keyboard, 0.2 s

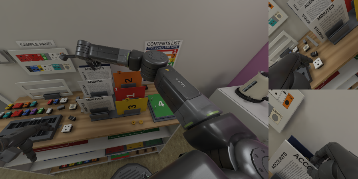R -270 303 546, -5 96 27, -30 -27 91, 0, tips 16 40 123, 22 54 125, 5 52 125, -13 50 122, -28 49 108. L -391 436 134, 0 100 0, 8 0 -100, 96, tips 15 12 123, 21 -106 124, 4 -106 125, -13 -107 122, -28 -104 102. Base. Camera 579, 1 67 74, 100 -1 0

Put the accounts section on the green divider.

R> r30 k5 l1
